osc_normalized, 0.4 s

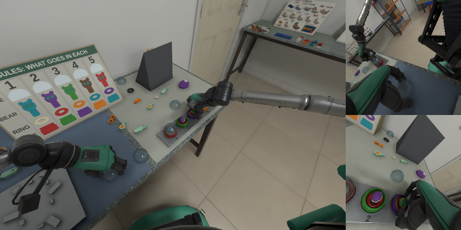R 515 -230 23, 0 0 -100, 98 17 0, 19, tips 17 23 107, 17 71 108, 7 43 74, -9 39 64, -21 38 58. L 319 134 23, 1 0 -100, 0 100 0, 48, tips 15 -15 124, 24 -78 125, 6 -78 125, -10 -40 63, -21 -39 57. Base. Head -14 42. Camera 136 -20 488, 63 -18 -76, -24 -97 3

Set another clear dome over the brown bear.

[0.001, 0.000, 0.046, 0.000, 0.000, 0.000, 0.59, 0.000, 0.000, 0.000, 0.000, 0.000, 0.000, 0.000, 0.000, 0.000, 0.000, 0.003, 0.007, -0.002, 0.003, 0.006, 0.083, 0.004, 0.357, -0.001, -0.001, 0.069, 0.31, -0.003, 0.007, 0.000, 0.000, 0.000, 0.000, 0.000, 0.000, 0.000, -0.003, -0.003, -0.019, -0.002, -0.003, -0.009, 0.000, 0.000, 0.000, 0.000, 0.000]
